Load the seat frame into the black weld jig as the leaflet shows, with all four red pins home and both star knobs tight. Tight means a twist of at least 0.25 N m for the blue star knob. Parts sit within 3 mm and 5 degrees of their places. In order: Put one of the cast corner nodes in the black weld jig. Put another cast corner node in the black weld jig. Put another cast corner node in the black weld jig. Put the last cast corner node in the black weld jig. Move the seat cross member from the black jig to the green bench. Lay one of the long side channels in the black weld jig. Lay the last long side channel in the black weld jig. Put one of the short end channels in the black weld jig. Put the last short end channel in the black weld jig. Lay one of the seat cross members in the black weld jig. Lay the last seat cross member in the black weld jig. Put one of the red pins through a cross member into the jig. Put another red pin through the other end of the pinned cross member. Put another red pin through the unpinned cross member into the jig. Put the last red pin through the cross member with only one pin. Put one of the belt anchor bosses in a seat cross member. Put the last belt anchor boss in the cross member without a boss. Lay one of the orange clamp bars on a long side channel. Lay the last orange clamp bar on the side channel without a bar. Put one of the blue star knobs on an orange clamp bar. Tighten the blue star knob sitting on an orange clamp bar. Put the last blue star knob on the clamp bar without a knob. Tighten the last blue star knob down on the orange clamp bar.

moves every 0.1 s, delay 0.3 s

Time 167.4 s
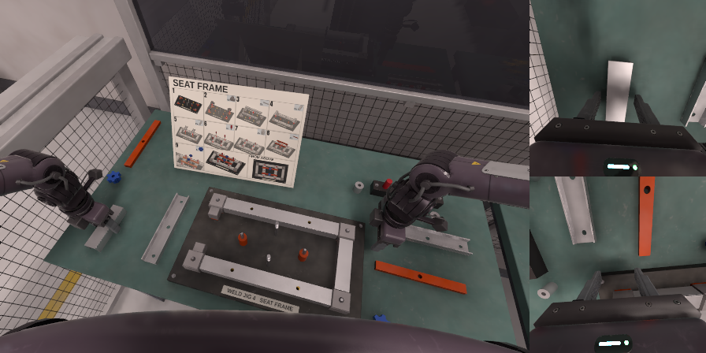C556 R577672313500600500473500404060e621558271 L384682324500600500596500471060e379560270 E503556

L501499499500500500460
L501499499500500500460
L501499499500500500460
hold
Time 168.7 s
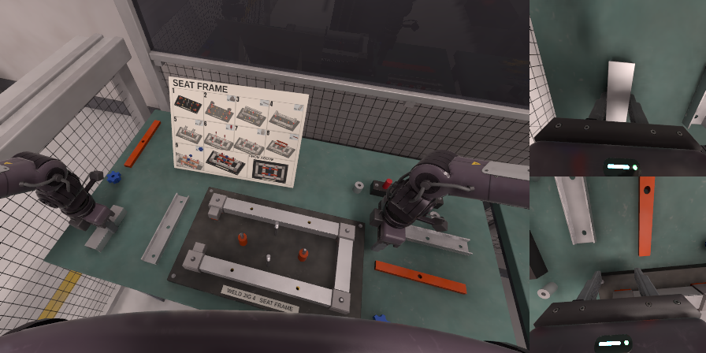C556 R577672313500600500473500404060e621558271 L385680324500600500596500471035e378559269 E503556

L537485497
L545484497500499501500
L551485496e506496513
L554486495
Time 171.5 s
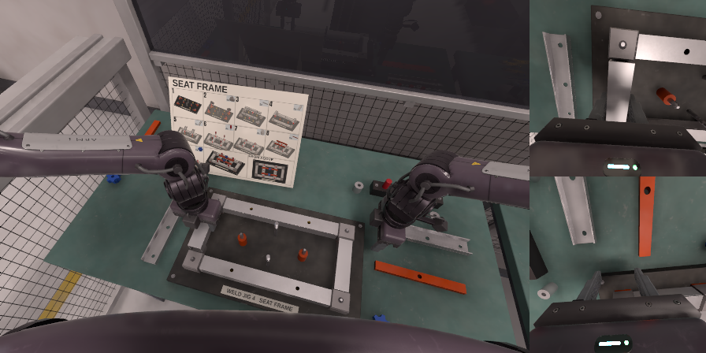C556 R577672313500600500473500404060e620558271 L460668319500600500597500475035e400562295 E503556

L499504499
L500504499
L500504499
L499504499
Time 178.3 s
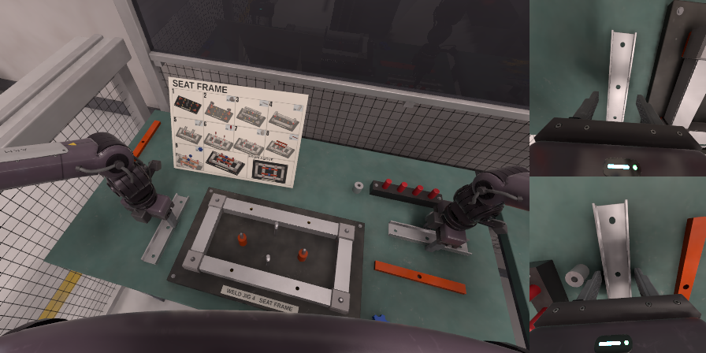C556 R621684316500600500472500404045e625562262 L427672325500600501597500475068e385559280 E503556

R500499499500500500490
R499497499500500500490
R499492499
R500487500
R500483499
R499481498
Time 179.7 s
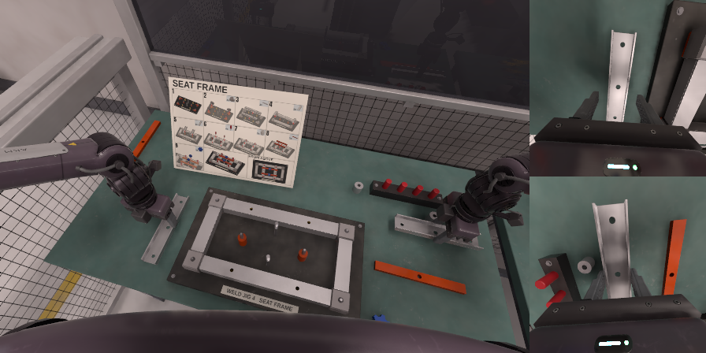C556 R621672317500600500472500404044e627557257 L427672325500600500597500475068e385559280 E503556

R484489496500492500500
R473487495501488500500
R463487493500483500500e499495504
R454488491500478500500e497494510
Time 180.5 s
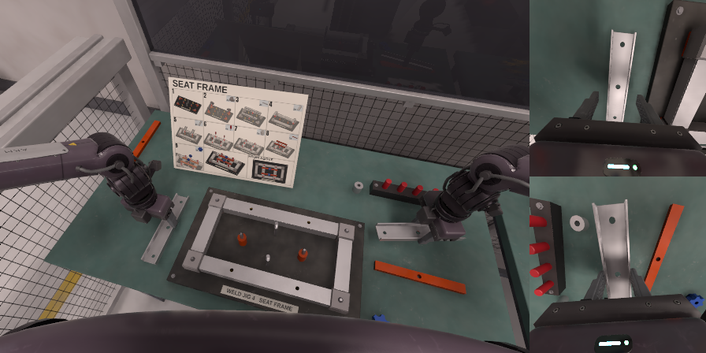C556 R599665313501600500509500400044e627554258 L427672325500600500597500475068e385559280 E503556

R447493490499474500500
R447493491499474501500e481498533
R446494490500475501500e478499534
R446495490500475500500e475501536
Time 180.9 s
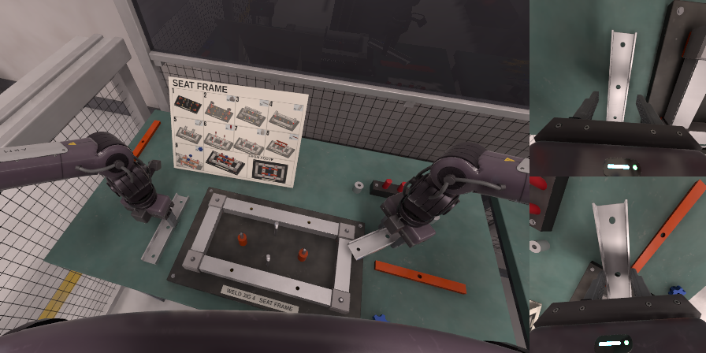C556 R576662309501600500547500411044e623554267 L427672325500600501597500475068e385559280 E503556

R447495490500474500500e469501537
R447496490500474501500e464501536
R448498490500475501500
R454499491500478500500
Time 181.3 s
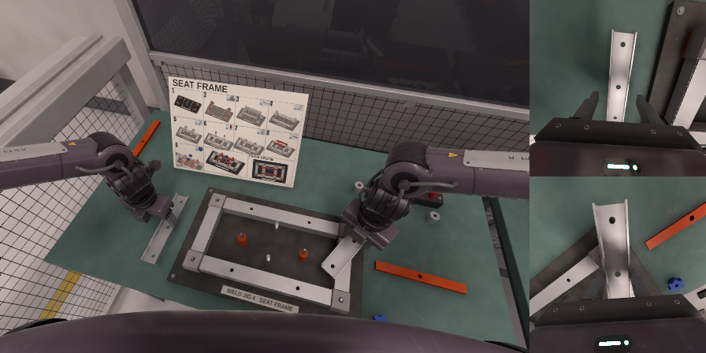C556 R549660305500600500580500440043e612555282 L428672325500600501597500475068e385560280 E503556

R461500492500481500500
R471502494500486501500
R482503496500491501500
R492502498500496500500
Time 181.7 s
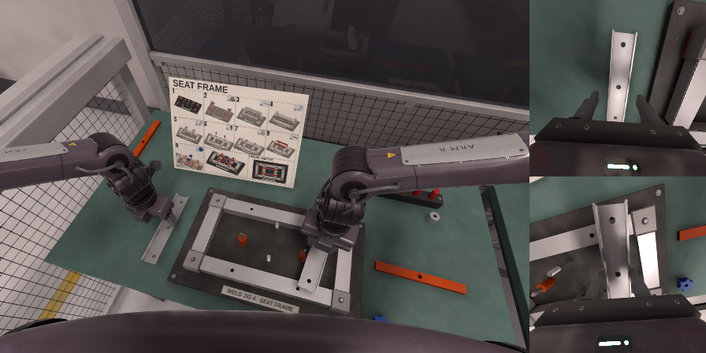C556 R532660301501600500594499466043e597556295 L428672324500600500597500475068e385559280 E503556

hold
hold
hold
hold
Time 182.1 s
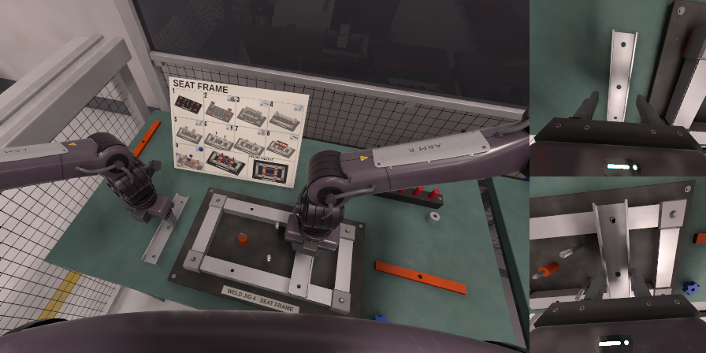C556 R527661301500600500597500474043e592558298 L428672324500600501597500475068e385559280 E503556

hold
R502499499
R503499499
hold
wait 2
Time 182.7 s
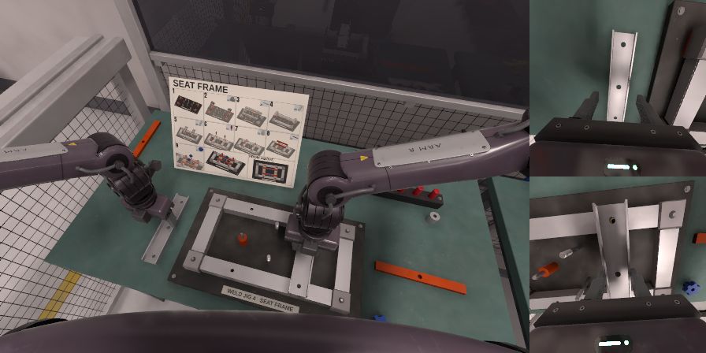C556 R527661301500600500597500474043e592557297 L428672325500600501597500475068e385559280 E503556

R500500499
R500501499501499500500
R500502499
R500504499
R501505499
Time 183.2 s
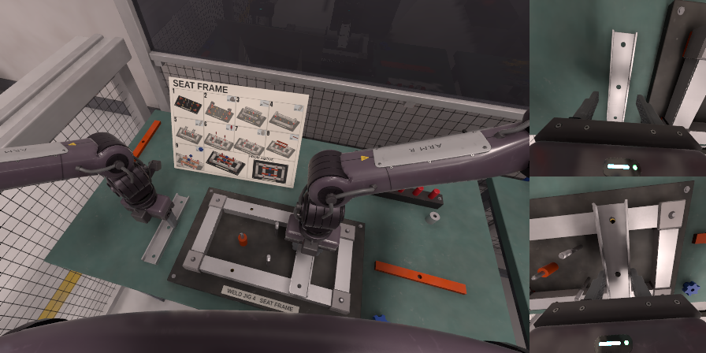C556 R527662301501600500597500474043e592558297 L428672324500600500597500475068e385559280 E503556

R501504499
R501504499
R501505499
R501505499
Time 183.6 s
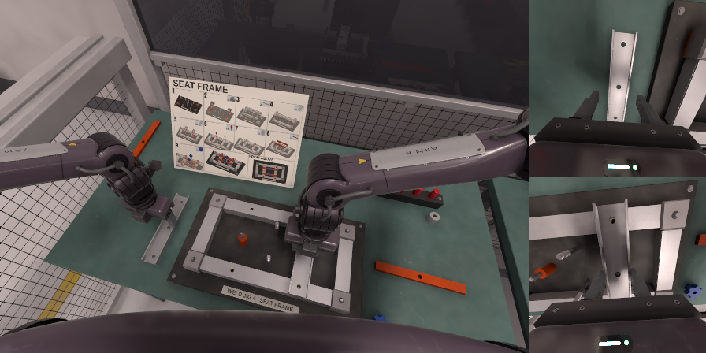C556 R527664301500600501597500475043e591559298 L428672324500600500597500475068e385559280 E503556

R501504499
R501504499
R500505499
R500505499
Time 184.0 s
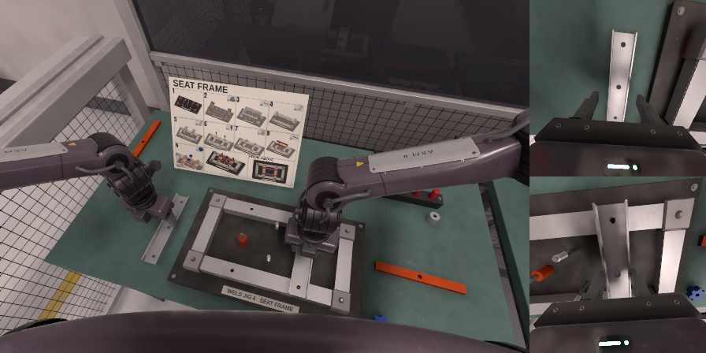C556 R527666301501600501597500475043e591560298 L428672324500600501597500475068e385559280 E503556

R501504499
R501504499
R501505498
R501504498
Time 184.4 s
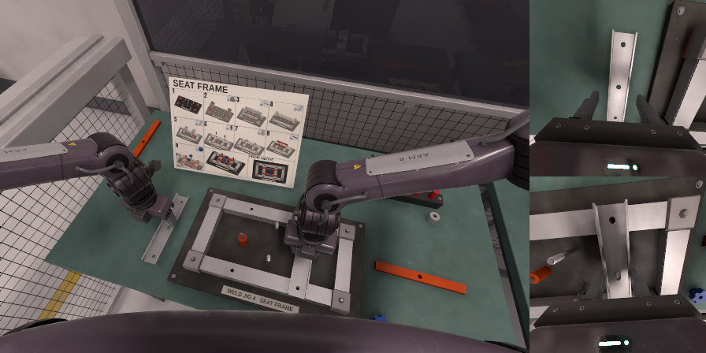C556 R527669301500600501597500475043e590562298 L428672324500600500597500475068e385559280 E503556

hold
hold
R501499499
hold
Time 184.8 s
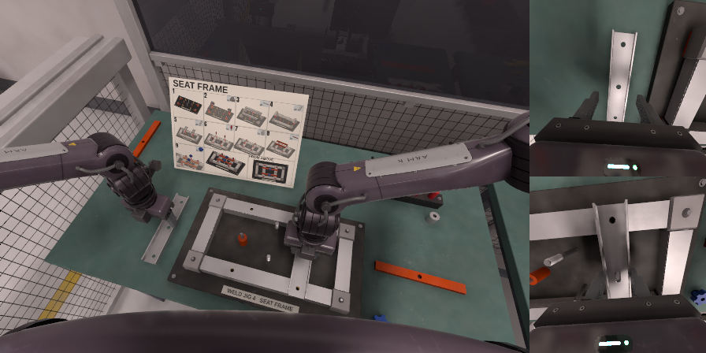C556 R527670301500600501597500475043e590562298 L428672325500600501597500475068e385559281 E503556

hold
hold
R501499499500500500513 L502505499500501500500
R501500499 L502513500
L502520500
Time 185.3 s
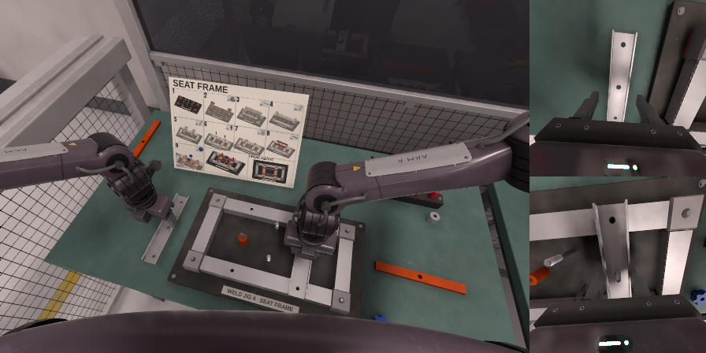C556 R527669301500600500597500475043e590562297 L428672324500600500597500475068e385559280 E503556

L502522500
L501519499
L501513499500500500500
L501507499
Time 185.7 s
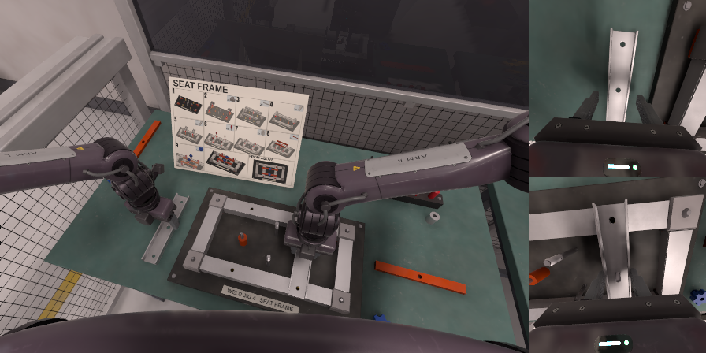C556 R527669301500600500597500475056e590562298 L428679325500600500596500474068e388563283 E503556

hold
hold
L500498499500500500460
L500499499500500500460
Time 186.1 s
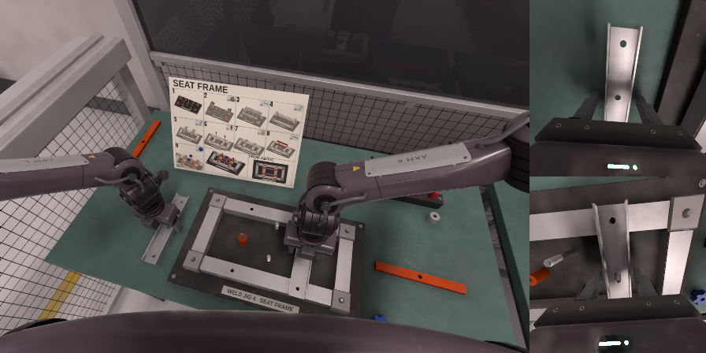C556 R527670301501600500597500475056e590562298 L428684325500600500596500474068e389565284 E503556

L501499499500500500460
L501499499
L501499499500500500460
L501499499500500500460
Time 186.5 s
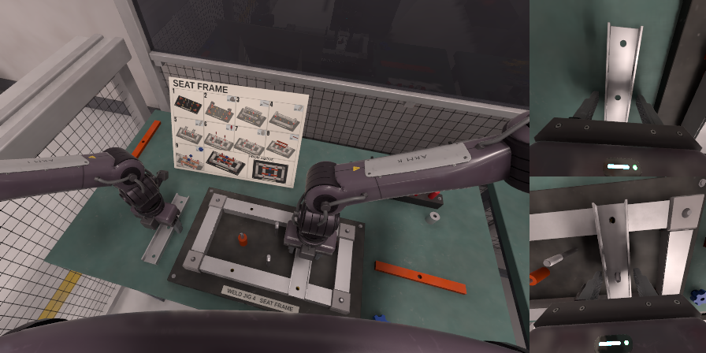C556 R527670301501600500597500475056e590562298 L428684325500600500596500474056e389565284 E503556

L501499499500500500490
L501499499500500500490
L501498499500500500490
L501495499
L500490499
L501485499
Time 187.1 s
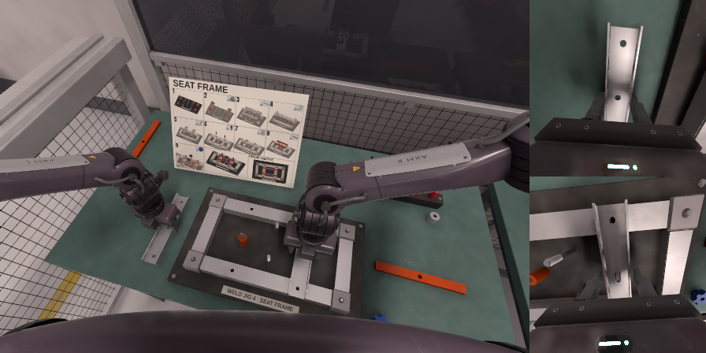C556 R527670301501600500597500475056e590562298 L428684325500600500596499474044e389565284 E503556

L501481499
L500480499
L501482499
L501486499
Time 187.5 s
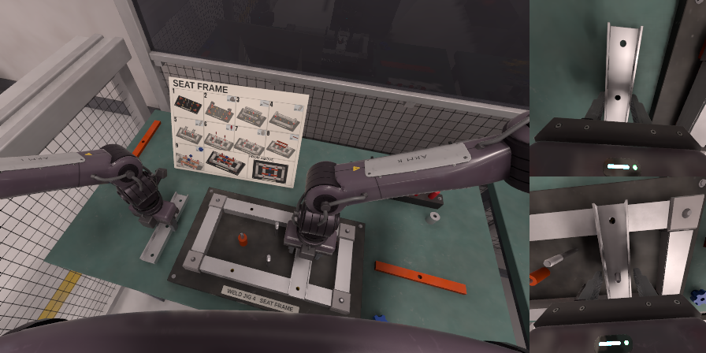C556 R527670301501600500597500475056e590562298 L428678325500600500596500474044e387563282 E503556

L501490499
L501494499
hold
hold
